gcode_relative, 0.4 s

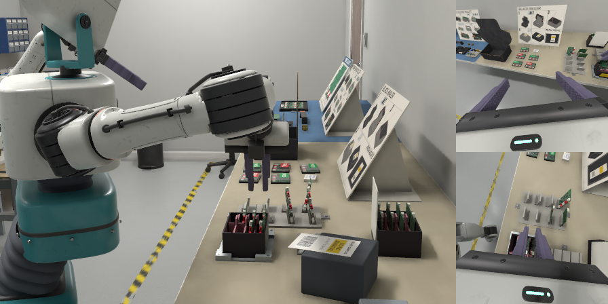R 446 -57 122, 20 48 -85, 92 -39 -1, 20. L 264 386 317, 79 -5 -61, -6 -100 0, 128. Base. Camera 16 -1184 474, 30 93 -22, 95 -31 -2

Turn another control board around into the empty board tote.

T1 G91 G1 X69.4 Y42.0 Z0.6 A-13.8 B-3.0 C-1.9 S19.7
